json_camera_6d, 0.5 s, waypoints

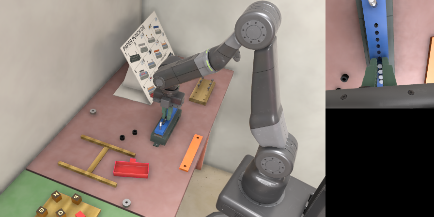R 16 30 1249, -7 76 65, 93 29 -24, 8. Base. Camera 908, 7 -76 -65
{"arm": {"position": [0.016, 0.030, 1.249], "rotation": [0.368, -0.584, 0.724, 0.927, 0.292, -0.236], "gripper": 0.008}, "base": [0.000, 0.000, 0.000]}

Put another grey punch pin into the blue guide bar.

{"arm": {"position": [0.016, 0.031, 1.250], "rotation": [0.370, -0.583, 0.723, 0.927, 0.289, -0.241], "gripper": 0.022}, "base": [0.000, 0.000, 0.000]}
